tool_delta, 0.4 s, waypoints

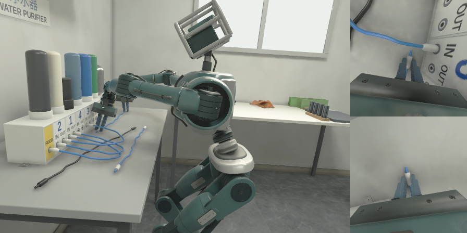R -319 349 1560, 3 96 27, 100 -1 -8, 12. L -353 346 1088, -22 95 -24, -98 -20 9, 12. Base. Camera 363, 2 23 97, 100 -7 0

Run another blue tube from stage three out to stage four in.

R464503394509500468488 L537518416495494529488 B500500500
